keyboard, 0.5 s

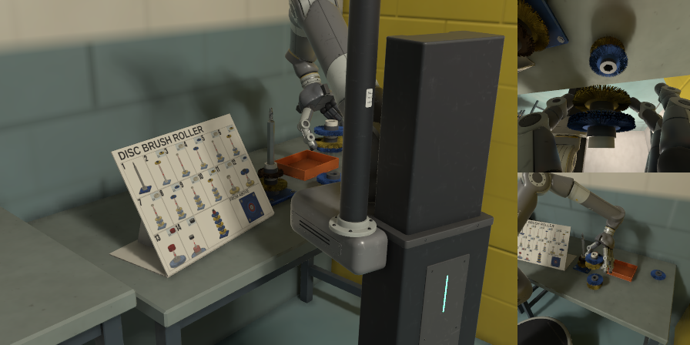R 208 488 1653, 28 82 -50, 87 1 50, 92, tips 0 -63 176, 30 95 176, 0 53 178, -30 100 174. Base. Camera 651, 0 34 94, 100 0 0

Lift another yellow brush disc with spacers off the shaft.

> d10 f42 w1 e2 x15
